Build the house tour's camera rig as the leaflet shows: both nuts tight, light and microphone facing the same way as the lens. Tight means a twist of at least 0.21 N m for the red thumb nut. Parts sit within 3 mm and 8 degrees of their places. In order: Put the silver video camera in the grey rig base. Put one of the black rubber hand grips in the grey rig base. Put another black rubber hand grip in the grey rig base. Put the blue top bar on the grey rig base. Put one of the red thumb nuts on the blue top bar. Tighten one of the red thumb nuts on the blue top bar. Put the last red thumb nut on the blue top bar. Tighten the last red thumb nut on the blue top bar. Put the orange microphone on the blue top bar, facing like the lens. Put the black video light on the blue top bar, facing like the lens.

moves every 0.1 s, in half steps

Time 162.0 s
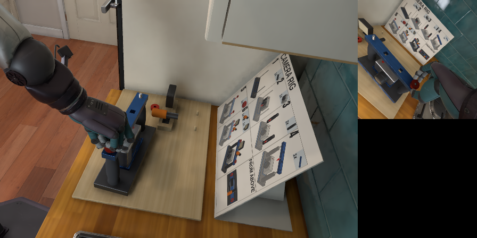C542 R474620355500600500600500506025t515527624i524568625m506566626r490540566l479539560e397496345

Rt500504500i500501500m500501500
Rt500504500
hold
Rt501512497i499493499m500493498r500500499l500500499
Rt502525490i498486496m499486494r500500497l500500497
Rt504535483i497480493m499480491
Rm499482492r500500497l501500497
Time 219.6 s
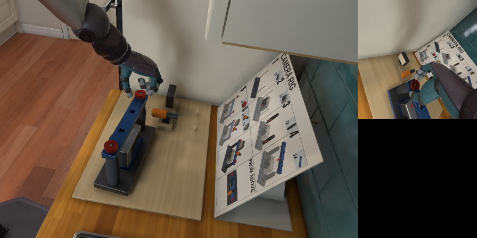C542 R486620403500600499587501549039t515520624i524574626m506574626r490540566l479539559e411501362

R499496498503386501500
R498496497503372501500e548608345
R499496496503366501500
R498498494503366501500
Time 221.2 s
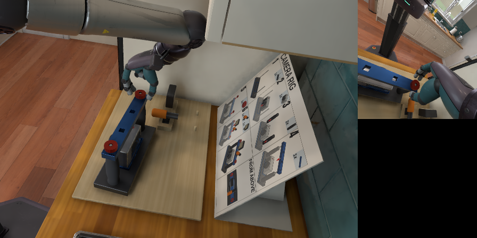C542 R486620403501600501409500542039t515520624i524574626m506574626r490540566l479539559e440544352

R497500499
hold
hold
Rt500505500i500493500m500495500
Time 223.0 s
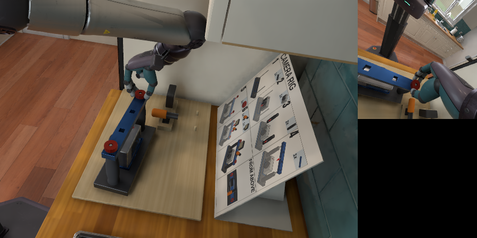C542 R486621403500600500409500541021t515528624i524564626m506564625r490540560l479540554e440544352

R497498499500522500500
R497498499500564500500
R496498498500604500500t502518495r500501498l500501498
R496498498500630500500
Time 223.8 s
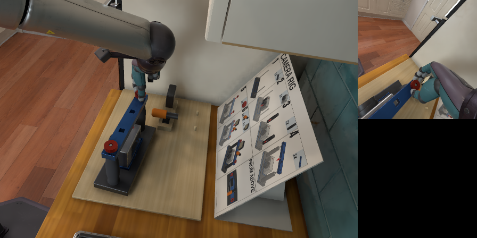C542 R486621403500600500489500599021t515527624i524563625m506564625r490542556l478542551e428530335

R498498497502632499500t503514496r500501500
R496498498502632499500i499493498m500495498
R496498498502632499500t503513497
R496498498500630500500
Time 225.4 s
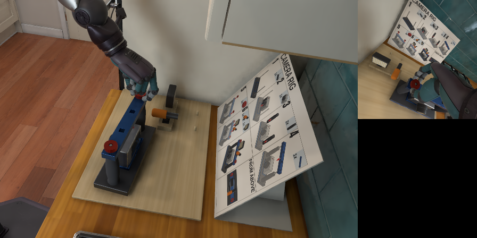C542 R486621402500600502595501468021t517528624i524565626m506563625r490543556l478542551e396508420

R498494504497578499500
R498494504497580499500i498487496e442672645
R497494502497586499500
R497494502497590499500t501517495i498488496m500494498
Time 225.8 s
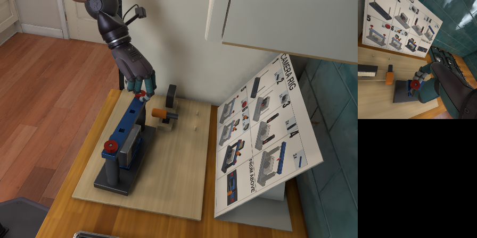C542 R486621402500600501573501432021t516528624i524564625m506564625r490543556l478542551e387532444

R498496501498596501500
R497496499500604500500t502514496i498490497m500495498
R497496499500610500500
R497496499500616500500t503513497e575576485
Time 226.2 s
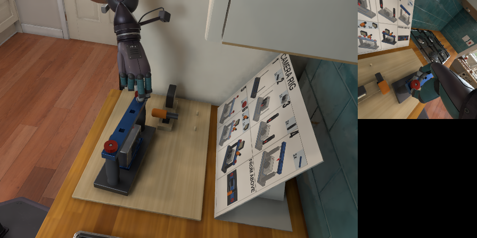C542 R486621403500600501528501404021t515528624i524564625m506564625r490543556l478542551e390550450

R497496499498620501500t503512497i498491497
R497496499499622503500
R497496499501624502500
R496496498501622502500e611520428
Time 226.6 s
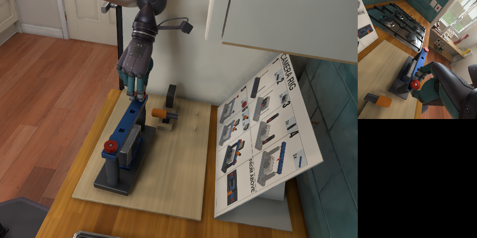C542 R486621403501600500472500404021t515528624i524564625m506564625r490543556l478542551e404558444

R496496498501608502500
R496496498501576502500
hold
Rt503513496
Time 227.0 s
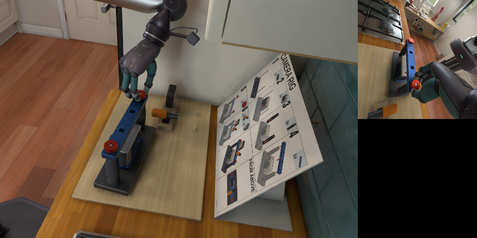C542 R486621403500600500432500427021t515528624i524564625m506564625r490543556l478542551e415560436

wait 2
Rt503516496i498489497m500494498
Rt502510498i499493499m500496499
Rt500502500i500499500m500499500
R497496499500498500500t500498500i500502500m500502500
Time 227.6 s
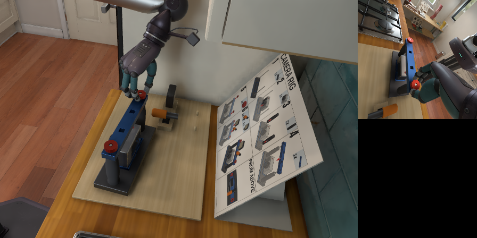C542 R486621403500600500430500428023t515526624i524564626m506564626r490543556l478542551e416559435

Rt500496500i500504500m500504500
R497494499500492500500t500493500i500509500m500508500r500499501l500499501
R497490499500480500500m500508500r500500503
R497488499500460500500t500497500m500505500r500499504l501498505
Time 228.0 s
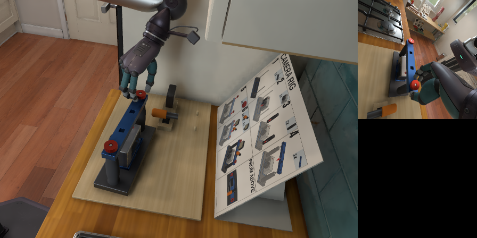C542 R486620403500600500434500425038t515520624i524573626m506573625r490543558l478541552e415559436

R497490499502430499500r500497504l501499504e440494547
R496492501502404499500r500498506e416492561
R496496501499386498500i499500499r500500504l500500502
R494496499499380498500r500501503
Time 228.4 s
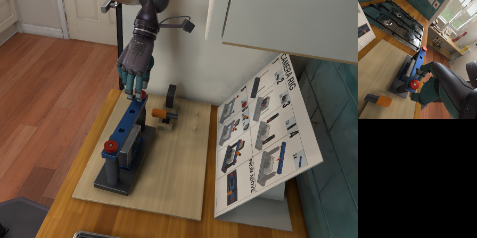C542 R486619403500600502476502403038t515520624i524573625m506573625r490541564l478540556e405557443

R496496498496378498500r500500502l500500502
R496496498496380498500e407454535
R496496498498384497500l500500502
R496498498499390498500r500500501
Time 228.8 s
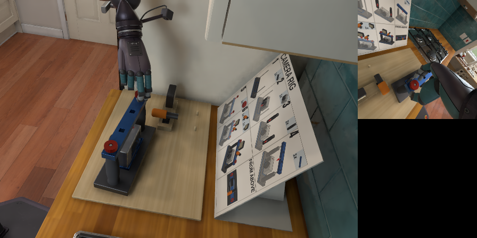C542 R486619403500600501537501407038t515520624i523574625m506573625r490540565l478539558e390550449

R496498498498396497500
R496498498498402497500l501500501
R496498498498410497500
R496498498499414498500
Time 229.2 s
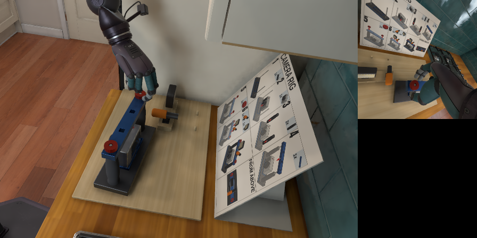C542 R486619403499600501575501433038t515520624i523574625m506573625r490540566l479539559e386533445

R496500498499420498500
R496500498499422498500
R496498498501426497500
R497496499501428497500
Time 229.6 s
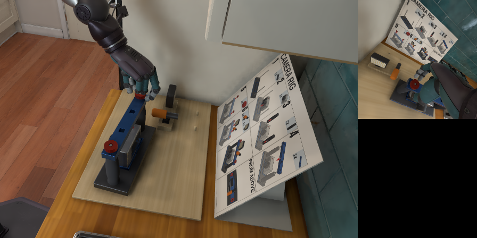C542 R486620402499600500595501469038t515520624i523574625m506573625r490540566l479539559e393512426

R500492500501432497500
R500490500501436497500
R501490502501438497500
R498492501502436499500
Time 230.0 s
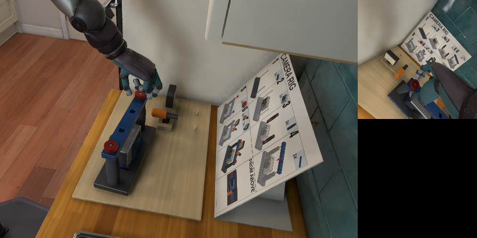C542 R486620403499600500600501508038t515520624i523574625m506573625r490540566l479539559e403499397

R498492501502434499500
R499494498502428499500
R499494498502420499500
R499496498502408499500e539546315
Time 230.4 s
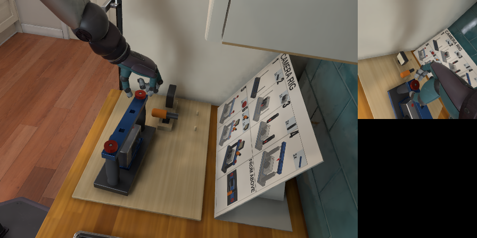C542 R486620403500600499590501544038t515520624i523574625m506573625r490540566l479539559e410499370

R499494498503392501500
R499496498503380501500
R498496497503370501500e550590375
R498498494503368501500
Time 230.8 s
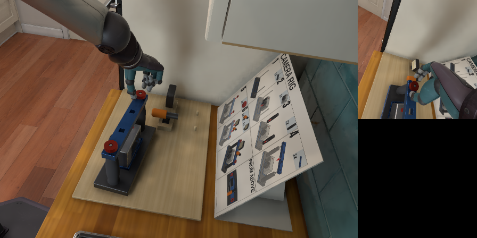C542 R486619403501600499547501588038t515520624i523574625m506573625r490540566l479539559e416509346

R497500495503368501500
R495502496504370502500
R495504496502368503500
R495504496499366503500
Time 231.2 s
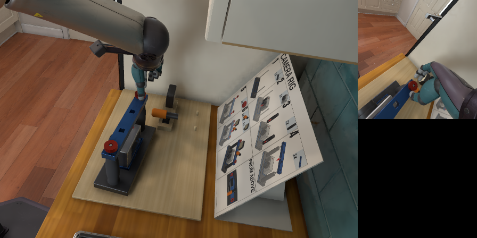C542 R486619403502600501480500598038t515520624i523574625m506573625r490540566l479539559e425523339

R495504496499362503500
R493504497497362502500
R492510496498382504500
R493514497498410504500
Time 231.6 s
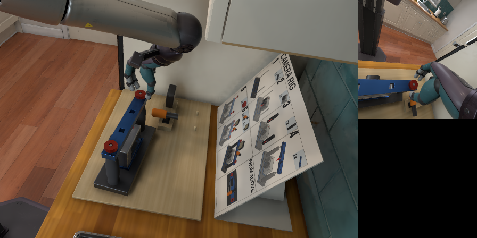C542 R487619403502600501423501564038t515520624i523574625m506573625r490540566l479539559e435535348

R493514497498444504500
R493510497
hold
hold
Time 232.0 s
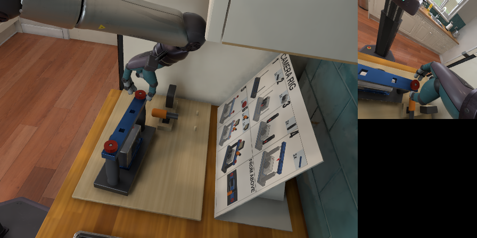C542 R486621403500600501413500549038t515520624i523574625m506573625r490540566l479539559e438540353

hold
hold
Rt500506500i500495500m500494500
Rt500511500i500489500m500489500
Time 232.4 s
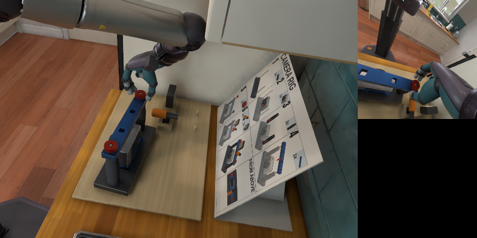C542 R486621403500600501413500549033t515523624i523571625m506570626r490540566l479539559e439540353

Rt500505500i500495501m500495500
Rt500506499i500498500m500497499r500500499l500500499
Rt501511497i499498499m500497498r500500497l500500498
Rt502519494i499493497m500493496l500500497
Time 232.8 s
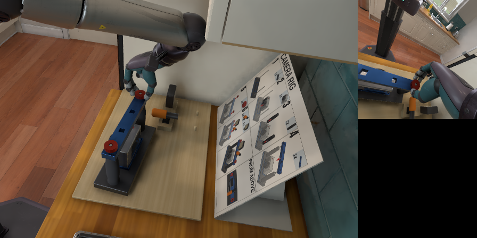C542 R486621403500600501413500549023t515528624i523566625m506565625r490540564l479539558e439540354

Rm500493497r500500497
Rt502519495i499492498m500492498r500500497l501501498
Rt502518495m500492498r500500497l501501498
Rr500500497l501501498
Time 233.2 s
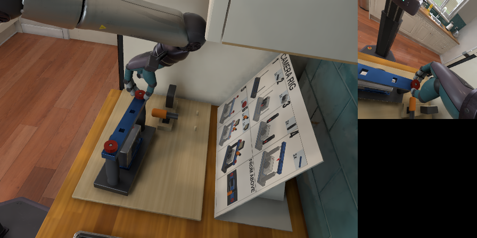C542 R486621403500600501413500549021t515529624i523565625m506564625r490540561l479540555e439540353

Rr500500497l500500498
hold
Rr500501497l500500498
R496496501500508500500
R496496501500546500500
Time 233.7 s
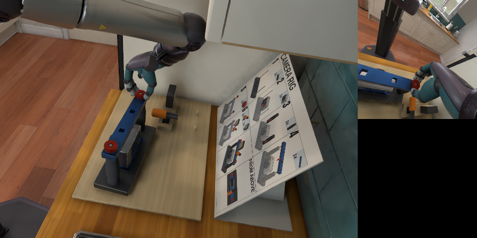C542 R486621403500600500413500549021t515528624i523565625m506564625r490541557l479541552e439540353

R496496501500590500500r499501499l500501499
R494496499500624500500
R494496499501640502500e433420425
R494496499503642501500r500501499
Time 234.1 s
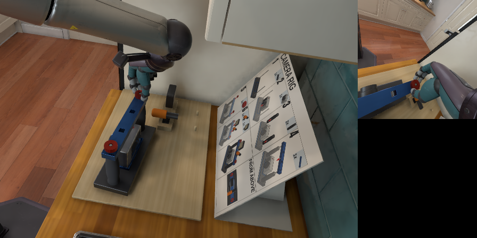C542 R486621403500600500457501590021t515528624i523565625m506564625r490542557l478542551e432532344

R496496498503642501500
R496496501502640499500
R496496498502634499500
R496496498502600499500
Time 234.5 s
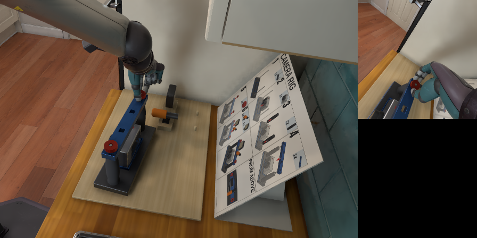C542 R486621403500600500527500596021t514528624i523565625m506564625r490542556l478542551e422518340

R496496498502560499500
hold
hold
hold
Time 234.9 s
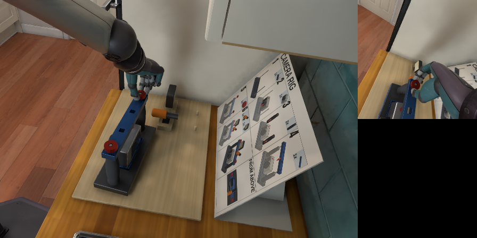C542 R486621403500600500544500590021t514528624i523565625m506564625r490542556l478542551e418513341

hold
R497496499500532500500
R497496499500564500500
R496498501500590500500
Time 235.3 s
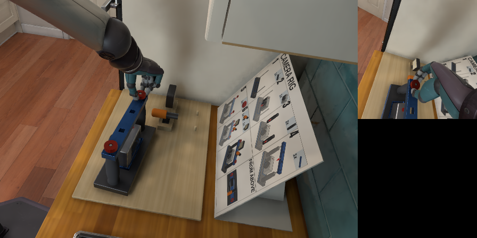C542 R486621403500600500554500584021t514528624i523565625m506564625r490542556l478542551e417511344

R496496501500596500500
R497496499502572499500
R497496499501544497500
Rt505519494m500491496
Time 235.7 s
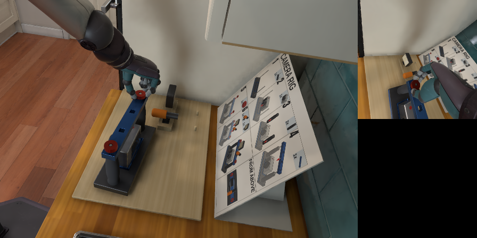C542 R486621403500600501583500555021t513528624i523565625m506565625r490542556l478542551e413503357

hold
hold
R497496499
R497496499500504500500
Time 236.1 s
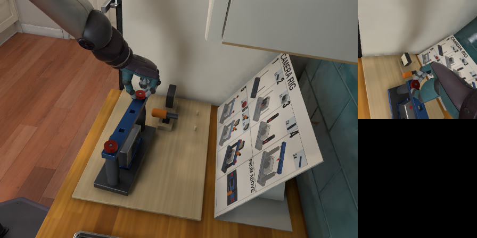C542 R486621403500600500585499553021t515529624i523565625m506564625r490542556l478542551e413502359

R497498499500526500500
R496498501500550500500
R496498501500566500500
R496496501500570500500
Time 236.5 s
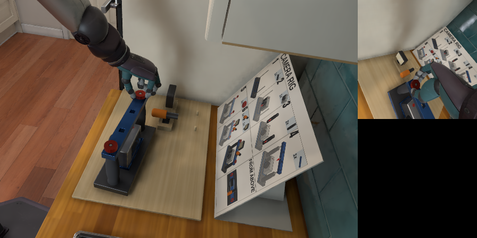C542 R486621403500600500595500532021t514529624i523565625m506565625r490542556l478542551e411500370

R497496499500566500500
R497496499500560500500
R497494499499544498500
hold
